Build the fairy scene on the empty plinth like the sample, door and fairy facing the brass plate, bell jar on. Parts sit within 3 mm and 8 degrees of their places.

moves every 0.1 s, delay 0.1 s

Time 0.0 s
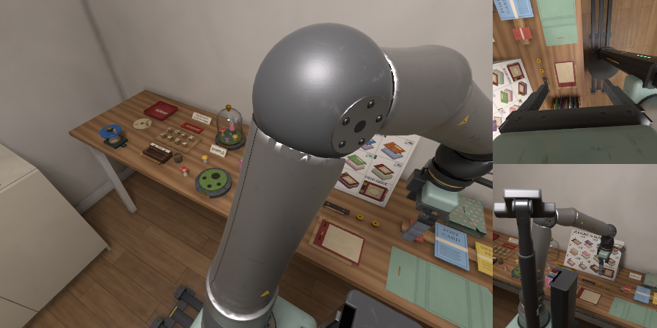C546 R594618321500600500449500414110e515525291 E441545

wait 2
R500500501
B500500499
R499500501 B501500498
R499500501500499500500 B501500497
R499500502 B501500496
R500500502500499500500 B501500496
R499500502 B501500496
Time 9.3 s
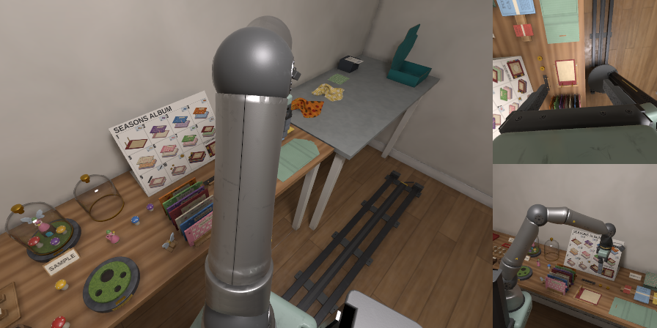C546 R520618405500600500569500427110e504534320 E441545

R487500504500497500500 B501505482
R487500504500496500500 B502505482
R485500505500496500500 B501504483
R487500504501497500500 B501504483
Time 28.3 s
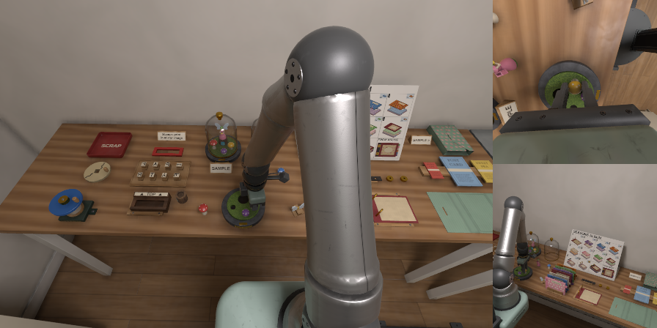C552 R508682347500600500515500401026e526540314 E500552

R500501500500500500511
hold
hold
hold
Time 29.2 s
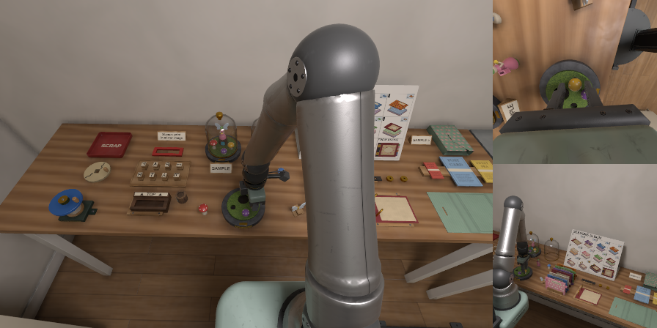C552 R508679347500600500514500401037e527539312 E500552

R478491499500518500500
R468494499500526500500
R458496499500533500500
R452497498500538500500
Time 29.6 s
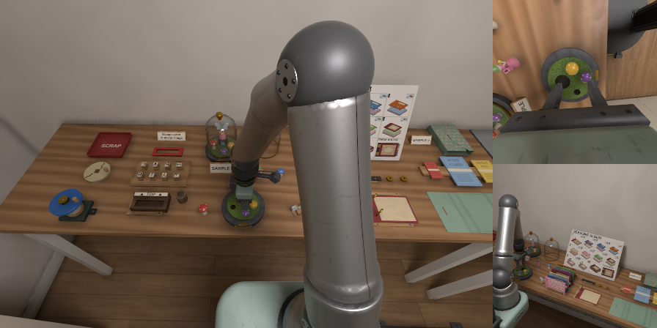C552 R499674347500600500488500401048e521537308 E500552

R449498498500540500500e460506488
R451498498500540500500e461508487
R456499498500536500500e467508488
R464501498500529500500e473508491
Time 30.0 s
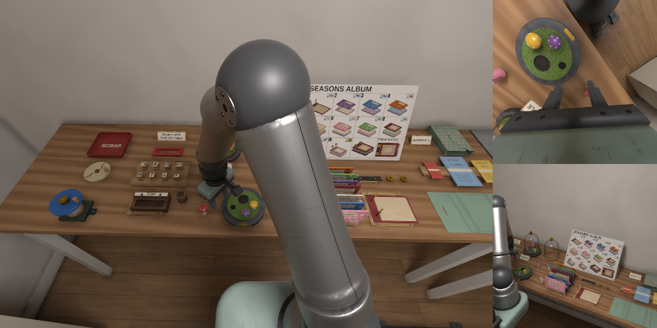C552 R477673346500600500434500425048e504539303 E500552

R475504499500521500500
R485506500500513501500
R493510500500506501500
R498513500
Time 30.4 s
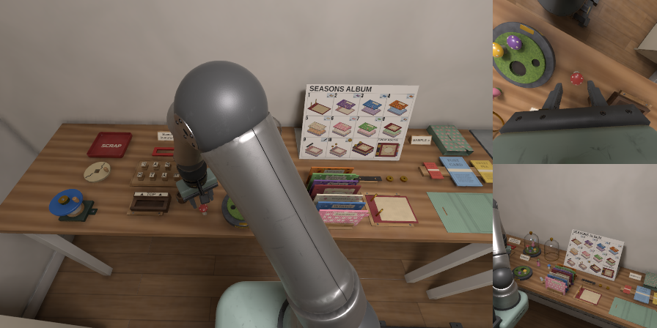C552 R465675345500600500413500452048e495543300 E500552

R500510500
hold
R500500500
hold
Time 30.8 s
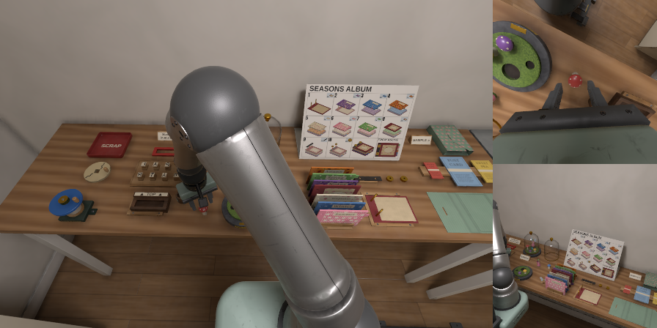C552 R465678345500600500412500453048e493545302 E500552

R500500500500501500500
R500501500500508500500
R500502500500517500500
R500504500500526500500
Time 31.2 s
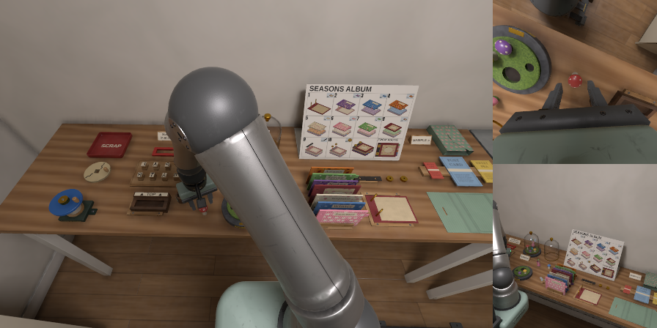C552 R465679345500600500408500461048e493545302 E500552

R500504499500531500500
R500505499500525500500
R500506500500516500500
R500512501500508500500
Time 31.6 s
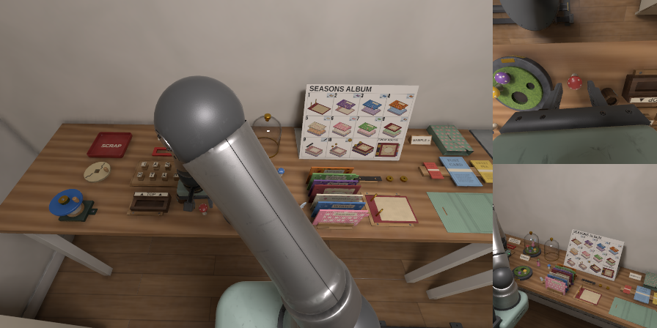C552 R465681345500600500400500499048e489547300 E500552

R500516500
R500511500
R500503500500500500460
R500500500500500500460
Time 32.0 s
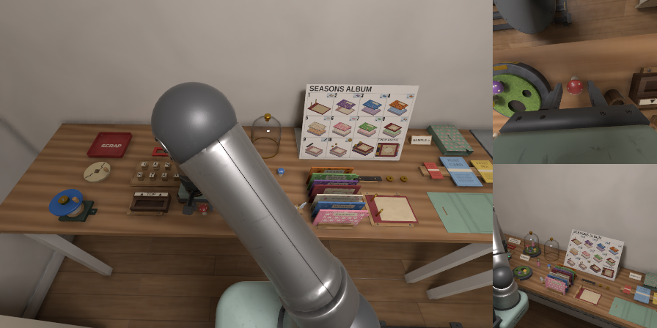C552 R465686345500600500400500503048e486550302 E500552

R500500500500499500460
R500500500500499500490
R500499500500500500490
R500491500500500500490
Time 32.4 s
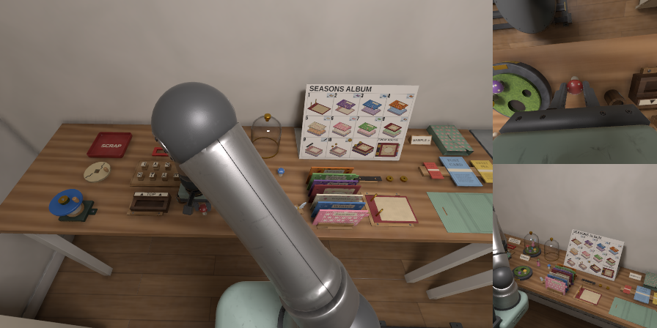C552 R465686345500600500400500503030e486550302 E500552

R501483500
R506480500
R513481501
R528481502
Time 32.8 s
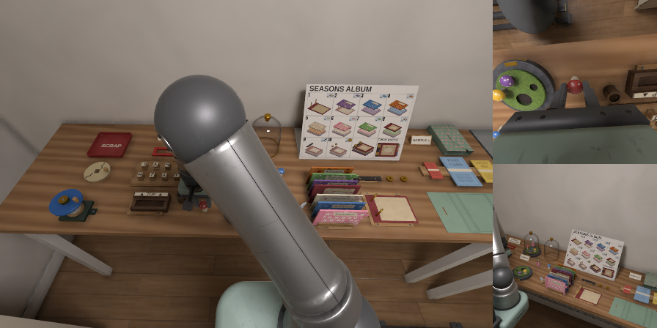C552 R466678345500600500400500503030e489546299 E500552

R541481503
R545484503
R541489502
R529497502
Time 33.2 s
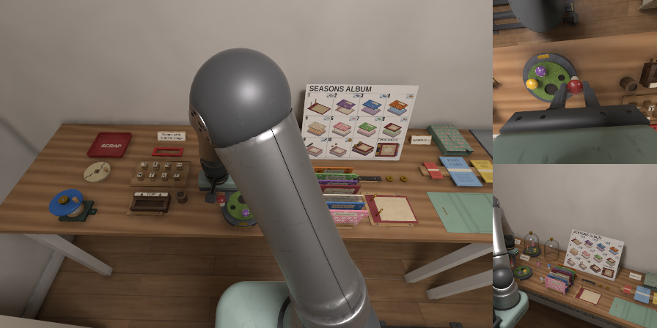C552 R484671346499600500400499503030e500539298 E500552

R517504501
R507511500
R502514500
R500510501
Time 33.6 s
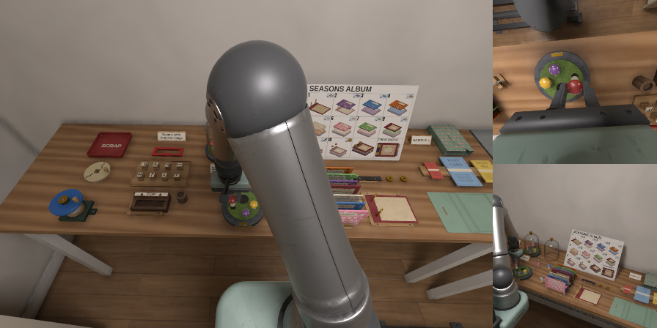C552 R490673347500600500400500503030e504538300 E500552

hold
hold
R499503500
R499505500
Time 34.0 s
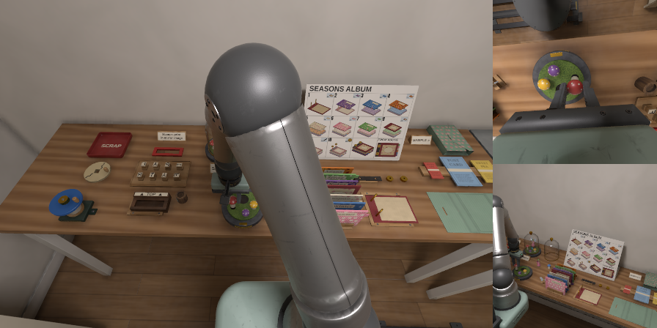C552 R490675347500600500400500503030e503539302 E500552

R500505500
R500505500
R500504499
R500503500
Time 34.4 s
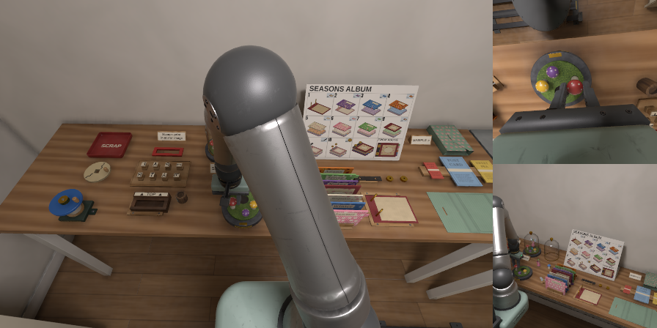C552 R490678347500600500400500503030e503540303 E500552

R500502500
hold
hold
R500502500
R500505500
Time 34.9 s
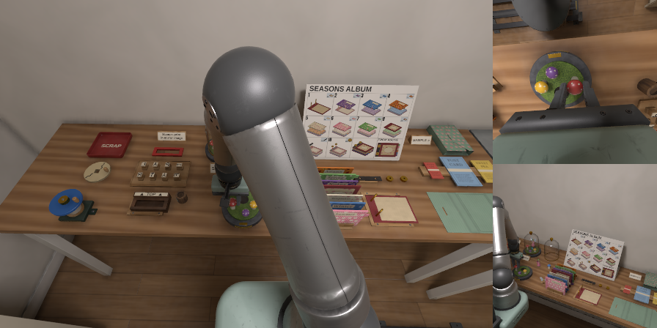C552 R490678347500600500400500503030e502541304 E500552

hold
R500501500500500500512
hold
hold
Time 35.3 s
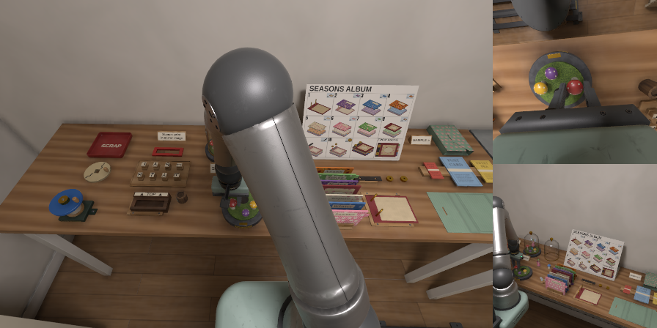C552 R490680347500600500400500503042e502542305 E500552

hold
R500498500
R500489500
R500481500500501500500
R495479502500505500500
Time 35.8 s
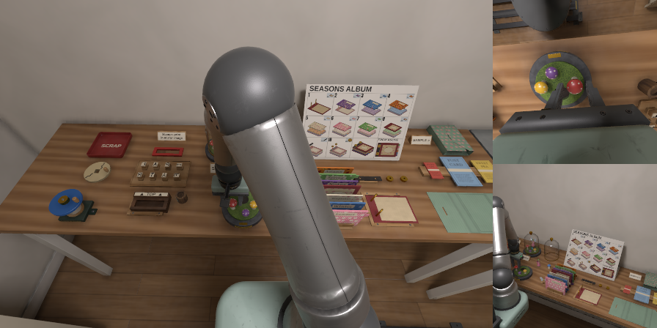C552 R490678347500600500400500503042e503540303 E500552

R487483506500510500512e491496485
R474491512500520500500e479506491
R463499518500530500500e470515498
R454504523500538499500e463523500
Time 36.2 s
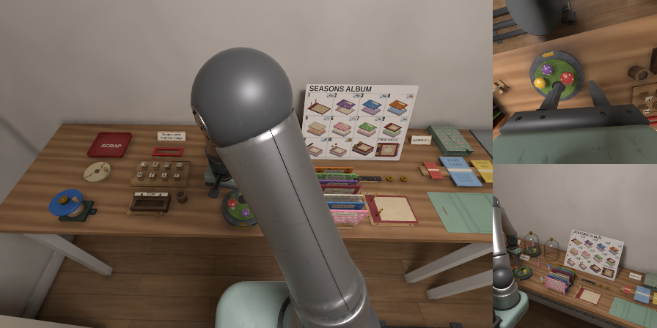C552 R484670350500600500402500520054e499539298 E500552

R448506525500542500500e458529500
R445507526501544500500e458533500
R446508526501544500500e461536501
R451508523500540501500e466536501
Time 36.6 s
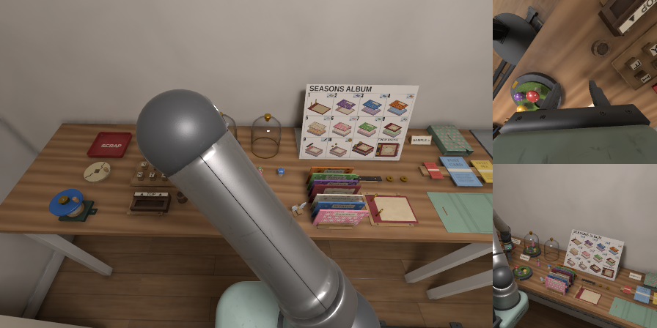C552 R462673360500600500432500574054e481552298 E500552

R458507520500535501500e473534502
R470508514500526500500
R481510509501516500500
R491512505501508501500
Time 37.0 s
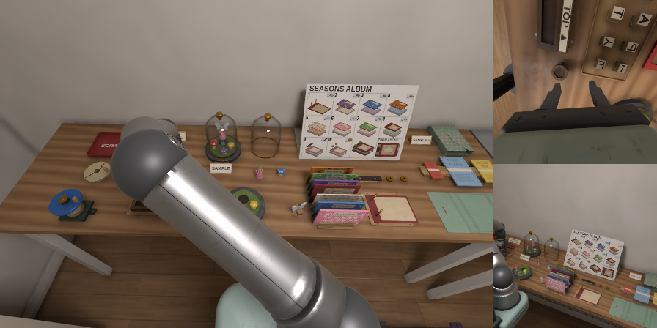C552 R443676369501600499478501598054e469566299 E500552

R497514502
R500510501
hold
hold
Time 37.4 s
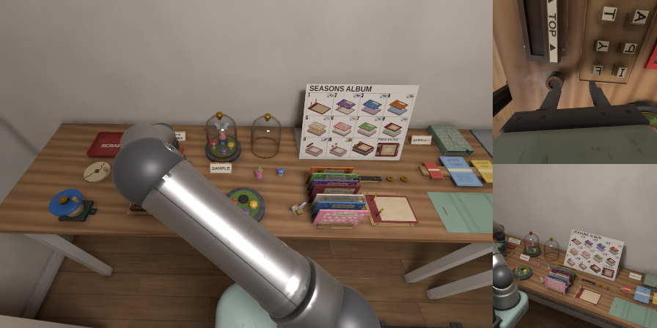C552 R441681370500600500486500599054e467571300 E500552

hold
R501500492500495500500
R502500484500490500500
R503500477500485500500
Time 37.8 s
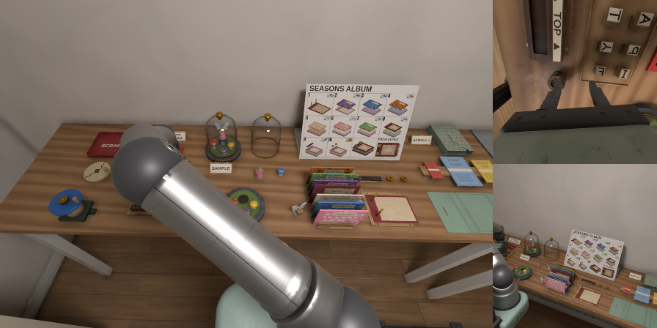C552 R441681368500600500480500598054e467570300 E500552

R504502476500483500500
R503506483500488499500
R501511491500494499500
R501516497
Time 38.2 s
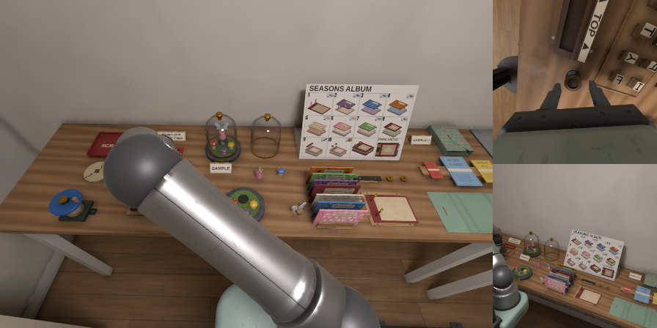C552 R442683360500600500461500592054e468565296 E500552

R501517499
R499511500
R499504500500500501460
R500500500500500501460
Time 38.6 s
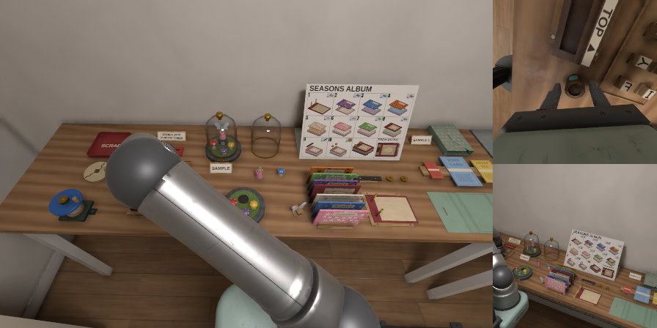C552 R442689359500600500460500592053e467568298 E500552

R501500501500500500460
hold
R500498500
R500491500
R501483500
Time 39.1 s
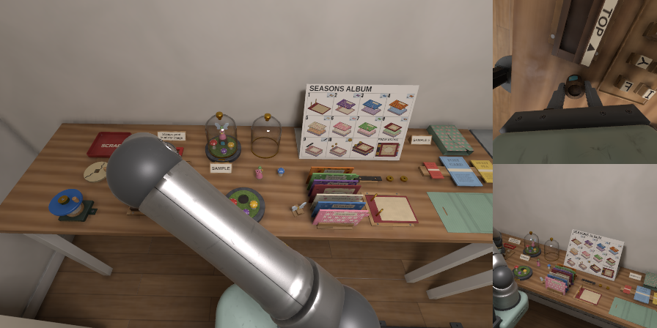C552 R443688359500600500460500592037e467568298 E500552

R505481500500498500500
R511482499500494500500
R524483498500487500500
R536484497500480500500
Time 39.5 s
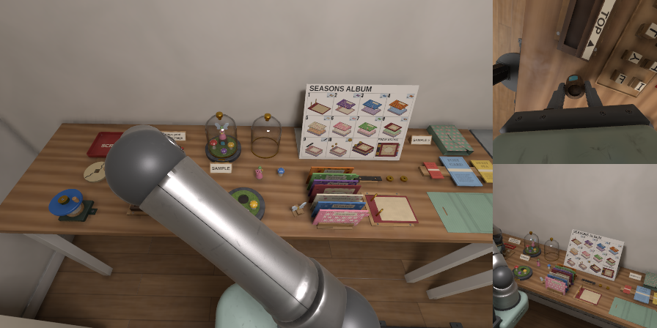C552 R445681359500600500456500590037e471562296 E500552

R546484496499474500500
R552484496499471499500
R555484496500470499500
R555484496500470500500
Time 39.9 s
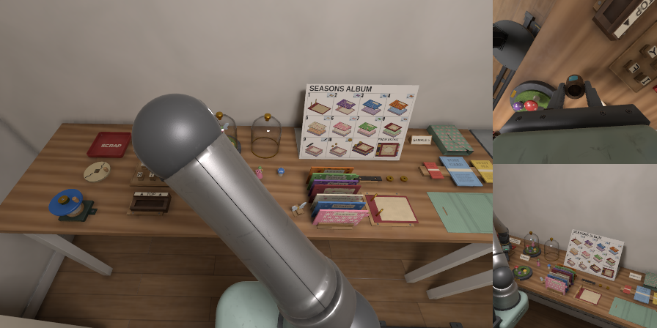C552 R464674357500600500426500568037e484549298 E500552

R554484496500470500500e537476501
R552485496500471499500
R545492496500475499500
R536501497499480499500
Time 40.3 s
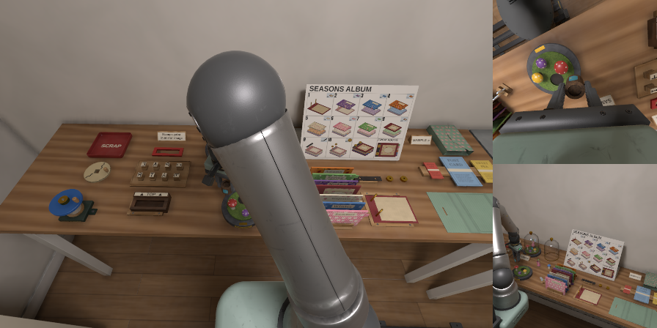C552 R488667356500600501404500528037e501539299 E500552

R521514499499488500500
R509525500500495500500
R503526500
R500520500
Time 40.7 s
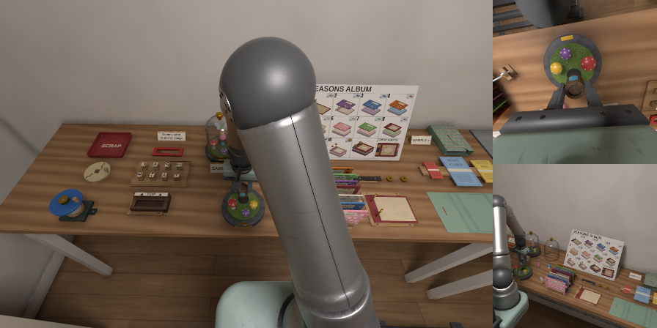C552 R499672355500600500400500508037e507539304 E500552

R500510500500500500500
R500503500
hold
hold
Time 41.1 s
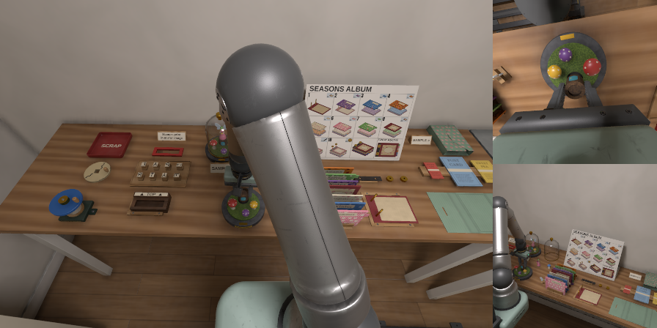C552 R499678355500600500400500508037e506542308 E500552

R500504500
R500507500
R500507500
R500505499
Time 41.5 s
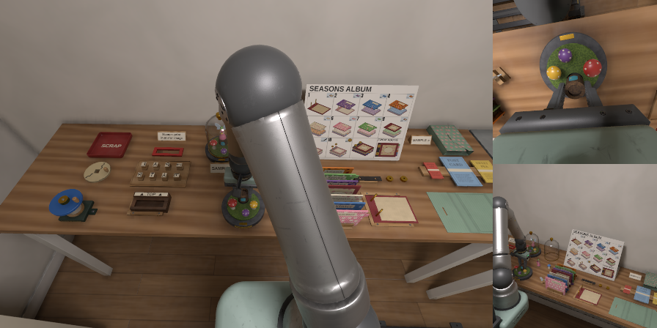C552 R499680355500600500400500508037e505543309 E500552

R500504499
R500504500
hold
hold
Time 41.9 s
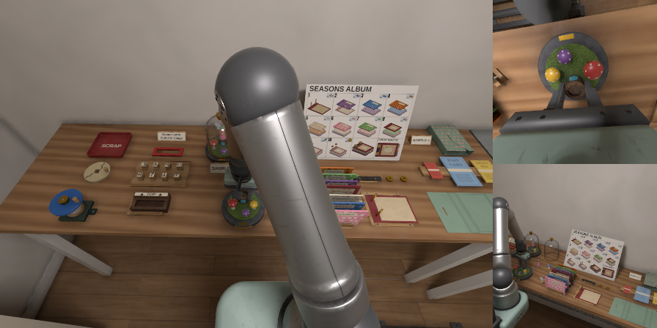C552 R499682354500600500400500508037e505544310 E500552

hold
R500502500
R500504500
hold
R500501500500500500511
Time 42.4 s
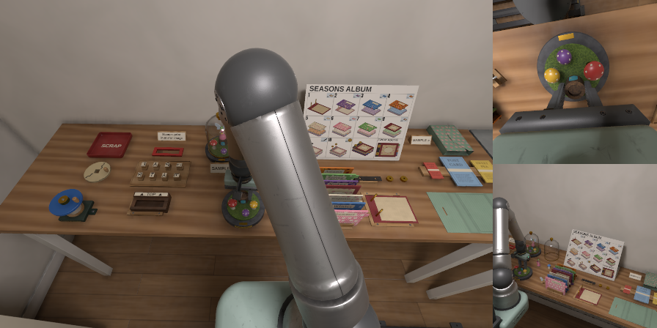C552 R499683355500600500400500508037e505545311 E500552

R500500500
hold
hold
R500498500
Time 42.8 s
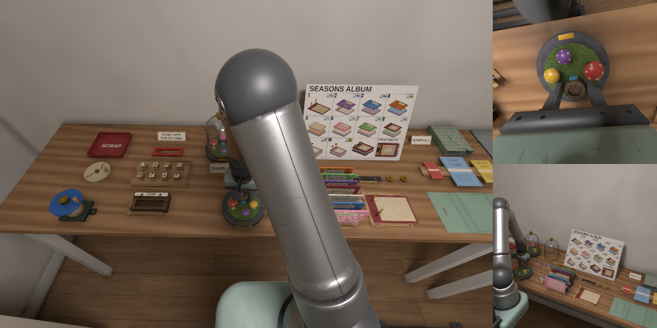C552 R499683355500600500400500508048e505545311 E500552

R500490500
R501482501500498500500
R503481506500493500500
R506485512500486500484
